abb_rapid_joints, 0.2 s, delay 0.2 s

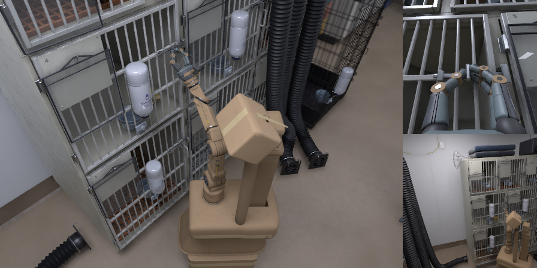R joints 71 -10 79 140 39 -55, 226 -272 1297, 47 -48 74, -72 -70 0, 2, tips 0 -11 122, 10 6 121, -10 6 122. Torso joints 155. Camera 146 831 1973, -2 -69 -73, -100 2 0
MoveAbsJ [70.6,-9.8,79.2,139.8,39.0,-55.3], vmax, fine, tool0;
g_MoveTo 2.1;
Set_thumb [0.0,-10.8,122.2];
Set_index [9.7,5.8,121.4];
Set_middle [-9.7,5.5,122.0];
Set_torso [155.1];

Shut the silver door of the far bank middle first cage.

MoveAbsJ [68.4,-10.2,79.5,142.5,37.2,-58.3], vmax, fine, tool0;
g_MoveTo 0.0;
Set_thumb [0.0,14.0,108.9];
Set_index [9.7,-7.4,114.5];
Set_middle [-9.7,-7.9,115.0];
